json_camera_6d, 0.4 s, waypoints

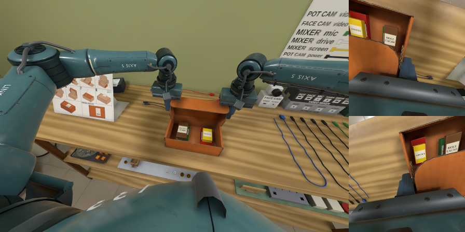R 225 -2 487, 3 66 75, -98 -14 16, 0. L -28 -38 524, 0 65 76, -98 -15 12, 0. Base. Head 12 44. Camera 506, 0 -72 -70
{"right": {"position": [0.225, -0.002, 0.487], "rotation": [-0.211, 0.741, -0.638, -0.977, -0.141, 0.160], "gripper": 0.000}, "left": {"position": [-0.028, -0.038, 0.524], "rotation": [-0.193, 0.742, -0.642, -0.981, -0.147, 0.125], "gripper": 0.000}, "base": [0.000, 0.000, 0.000], "head": [0.214, 0.770]}

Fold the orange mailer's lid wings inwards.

{"right": {"position": [0.214, 0.049, 0.491], "rotation": [-0.175, 0.948, -0.265, -0.979, -0.140, 0.147], "gripper": 0.000}, "left": {"position": [-0.031, 0.013, 0.529], "rotation": [-0.177, 0.950, -0.256, -0.981, -0.150, 0.124], "gripper": 0.000}, "base": [0.000, 0.000, 0.000], "head": [0.214, 0.770]}
